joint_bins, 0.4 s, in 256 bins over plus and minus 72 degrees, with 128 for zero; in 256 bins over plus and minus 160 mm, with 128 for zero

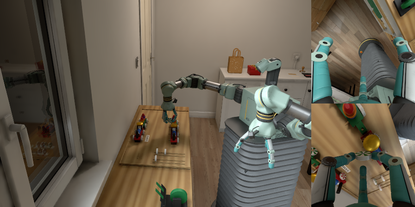R joints 96 58 -92 93 -123 116 81, 494 -372 917, -5 2 -100, -10 99 3, 37, tips 0 -28 146, 25 14 147, -19 11 145. L joints 148 66 -117 105 -116 142 -48, 364 399 1131, 0 0 -100, 85 -52 0, 142, tips 0 82 147, 71 -41 147, -71 -41 147. Torso joints 295. Base. Camera 965 1107 1697, -23 -89 -39, -97 25 0

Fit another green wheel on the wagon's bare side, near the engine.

126 133 129 111 123 137 161 36 128 130 127 124 126 127 131 126 127 128 128 128 128 128 128 128 255 128 128 128 128 128 128 128 128 128 128 128 128 128
